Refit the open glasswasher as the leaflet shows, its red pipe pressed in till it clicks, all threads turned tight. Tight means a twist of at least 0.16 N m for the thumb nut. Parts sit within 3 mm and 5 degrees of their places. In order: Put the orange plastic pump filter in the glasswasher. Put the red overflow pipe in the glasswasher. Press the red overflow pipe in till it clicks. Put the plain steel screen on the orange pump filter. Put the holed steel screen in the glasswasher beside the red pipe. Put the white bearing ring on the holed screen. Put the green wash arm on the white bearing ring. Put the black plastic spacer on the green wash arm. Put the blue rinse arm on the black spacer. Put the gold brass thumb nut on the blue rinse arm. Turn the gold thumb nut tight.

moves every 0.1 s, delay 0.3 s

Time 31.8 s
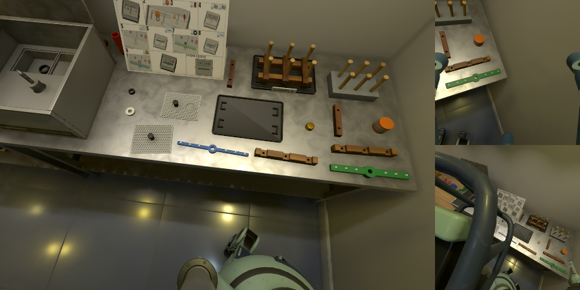C568 R622570274553573544564500423142t500418647i571541647m429541647e522502195 E540568

hold
E490498
E466493
E433486
E401479
E379475
E372473
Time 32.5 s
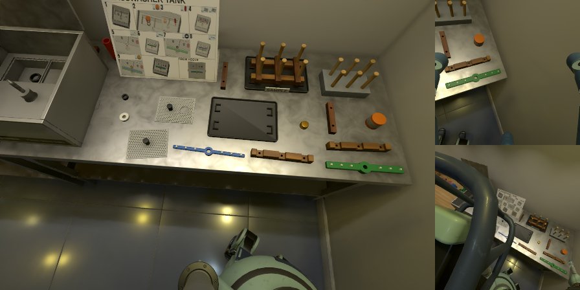C567 R617571288547573550573500431142t500418647i571541647m429541647e527502198 E533567

E382475
E408480
E443488
hold
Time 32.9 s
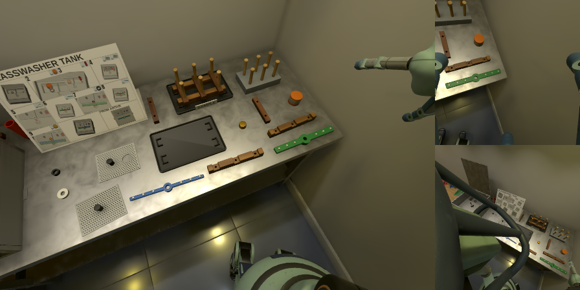C560 R575572339516573566597500477142t500418647i571541647m429541647e543503216 E503560

hold
hold
hold
hold
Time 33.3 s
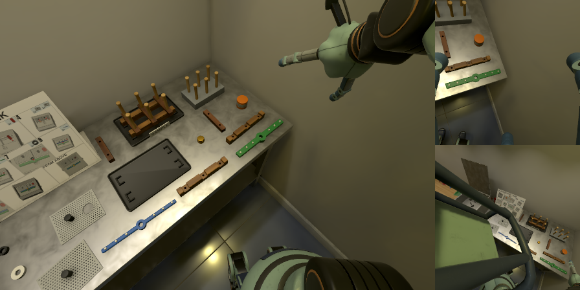C558 R553573352503573568600500496142t500418647i571541647m429541647e545504224 E492558

hold
R503500505500498496500t500505500i495497500m505497500
R506502511499496492500t500512500i490494500m510494500
R508517518499494488500i490494500m510494500
R510533522499492486500t500509499i491495499m509495499
R511542524498489486500t500506500i491495500m509495500
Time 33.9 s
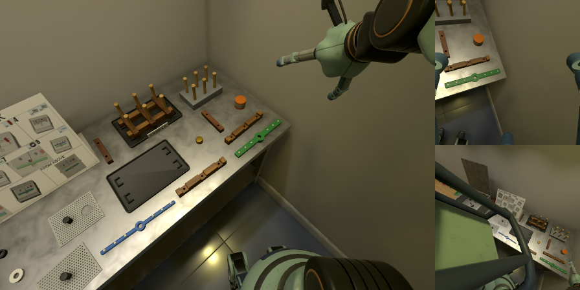C558 R554573353504573568600496499141t500421647i568539647m432539647e546504227 E492558

R512544524497488487500t500506500i490495500m510495500
R512544523495488488500t500506500i490494500m510494500
R512543522493488489500t500507500i490494500m510494500
R511541522492489490500t500507500i490494500m510494500
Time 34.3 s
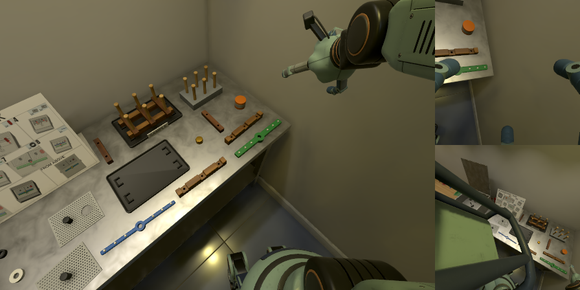C558 R558587363509574567596477513113t500433647i555532647m445532647e547502245 E492558

R510539521492490491500t500508500i490494500m510494500
R508531517494491493500t500508500i496498500m504498500
R506522511496493495500t500509500i496498500m504498500
R504510505498497497500t500509500i497498500m503498500
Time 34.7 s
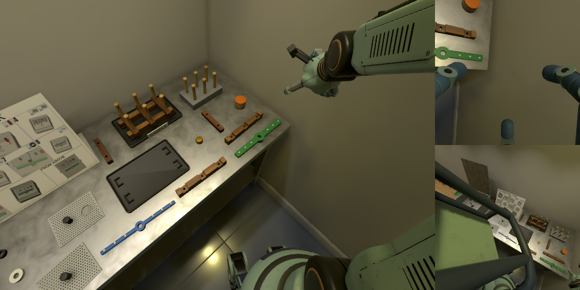C558 R563606372510579560588464532090t500442647i544525647m457525647e549505266 E492558

R501503501t500501500i498499500m502499500
Rt500512498i482489495m518489495
Rt500504500i499499500m501499500
Rt500515498i485492496m515492496 B500500501
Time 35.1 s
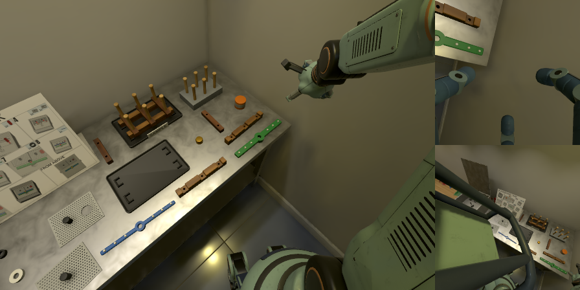C558 R565615376511582557582461541075t500452647i538522647m462522647e549508273 E492558

Rt500499501i508505502m492505502 B504500510
B511500525
Rt500494501 B518501542
R500501503 B523502555
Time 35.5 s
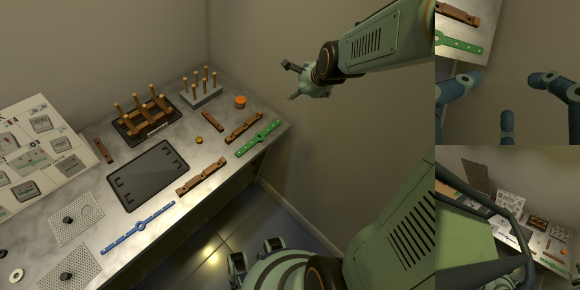C558 R565615376511582557582460541052t500462646i528516645m472516645e549508274 E492558

B526502563
B527502565
B524502559
B520502549
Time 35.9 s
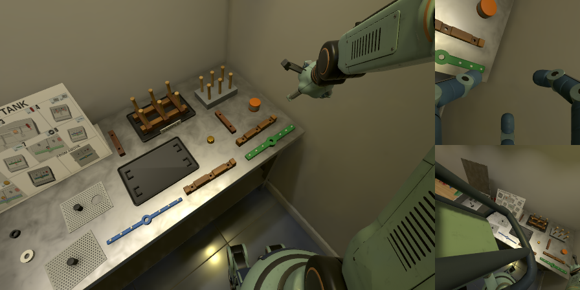C558 R565615376511582557582460541069t500457647i537521647m463521647e548508275 E492558

B514501536
B507500517
hold
hold
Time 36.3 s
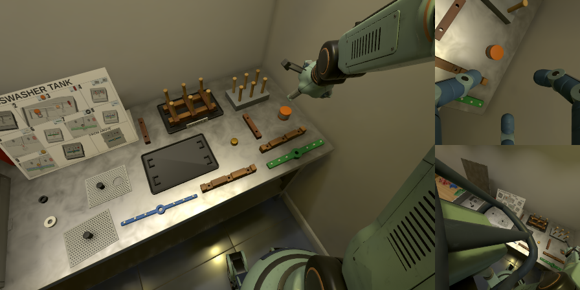C558 R565615376511582557582460541069t500457647i537522647m463522647e549508273 E492558

hold
hold
hold
R503507504497498499500
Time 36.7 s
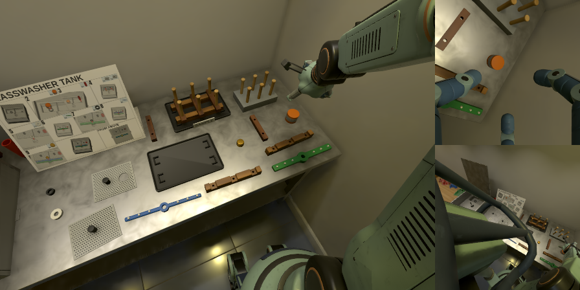C558 R565614376511582557582460541069t500457647i537522647m463522647e549508273 E492558

R506514509493495497500
R509520514490493496500
R511524517488492496500
R511527518487491496500
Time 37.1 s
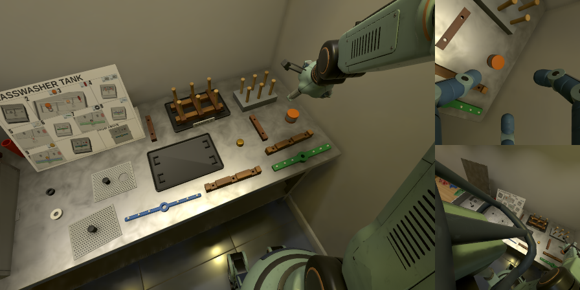C558 R566617377511583554581461544069t500457647i537522647m463522647e550509278 E492558

R512527518487490496500
R512527518488489497500
R511526518488489498500
R512526518488489499500
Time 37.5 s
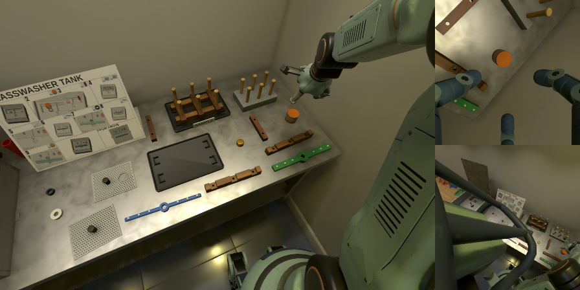C558 R571628384510591539571466561069t500457647i537522647m463522647e553517293 E492558

R512527518488488500500
R512528518488488501500
R512528518489488502500
R512530518490488502500
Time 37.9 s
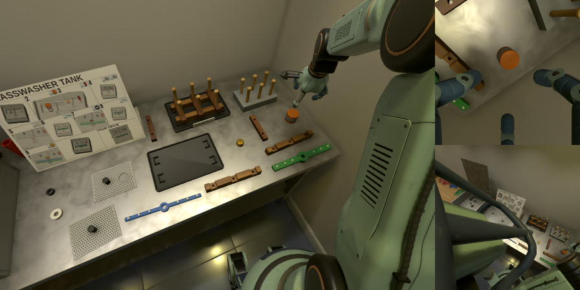C558 R576640391507597523559477578069t500457647i537522647m463522647e558530308 E492558

R511530516490489502500
R508527513492492502500
R505521509495495501500
R503511504498497501500
